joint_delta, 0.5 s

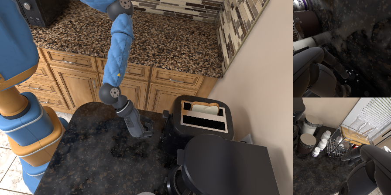R joints 102 9 -90 108 -115 93 -82, 430 43 416, 0 0 -100, 100 0 0, 96, tips 17 -13 122, 29 106 123, 6 107 125, -18 107 121. L joints 45 52 -81 92 7 -62 8, 499 428 91, 20 82 -53, -77 47 43, 4, tips 17 -31 124, 25 -61 125, 6 -44 75, -13 -40 66. Torso joints 643. Camera 723 180 700, -45 41 -79, 58 81 8

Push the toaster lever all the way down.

R500500500500500500499500 L416615562625334585722496t500491500i500511500m500500499r500500500
